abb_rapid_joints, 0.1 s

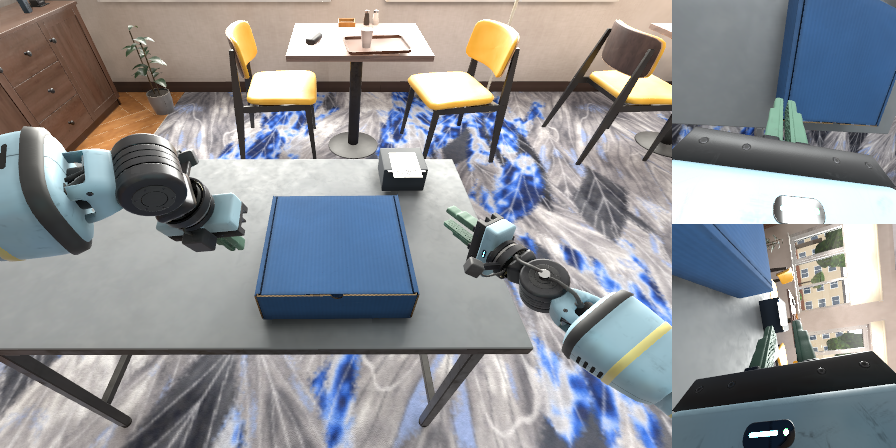R joints 46 43 -43 87 -65 0 24, 640 -243 125, 88 47 -11, 10 6 99, 25. L joints 105 46 -93 110 73 -67 65, 522 172 184, 32 -19 -93, -6 -98 18, 5. Torso joints 465. Base. Head 0 46. Camera 156 0 605, 70 0 -72, 0 -100 0
T_ROB_R: MoveAbsJ [46.0,42.7,-43.2,87.0,-64.9,-0.1,23.9], vmax, fine, tool0;
T_ROB_R: g_MoveTo 24.9;
T_ROB_L: MoveAbsJ [104.7,46.4,-92.9,109.7,72.6,-67.2,65.0], vmax, fine, tool0;
T_ROB_L: g_MoveTo 5.1;
Set_torso [465.3];
Set_base [0.0,0.0,0.0];
Set_head [-0.1,45.7];

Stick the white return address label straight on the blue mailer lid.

T_ROB_R: MoveAbsJ [57.3,47.3,-60.2,86.3,-55.0,-8.2,28.1], vmax, fine, tool0;
T_ROB_L: MoveAbsJ [104.6,47.3,-92.3,108.8,74.8,-67.1,62.4], vmax, fine, tool0;
T_ROB_L: g_MoveTo 7.5;
